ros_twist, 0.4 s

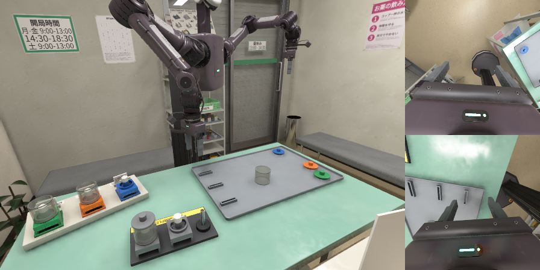R 146 -404 119, 0 0 -100, -85 52 0, 72. L 483 285 376, 0 0 -100, 0 -100 0, 110. Base. Camera 465 -1060 452, -37 86 -35, 93 38 -5

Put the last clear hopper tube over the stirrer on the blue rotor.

right_twist: {linear: {x: 0.219, y: 0.067, z: -0.033}, angular: {x: 0.00, y: 0.00, z: 0.00}}
right_gripper: {position: 0.072}
left_twist: {linear: {x: 0.000, y: -0.001, z: 0.000}, angular: {x: 0.00, y: 0.00, z: 0.00}}
left_gripper: {position: 0.110}
cmd_vel: {linear: {x: 0.000, y: 0.000}, angular: {z: 0.000}}
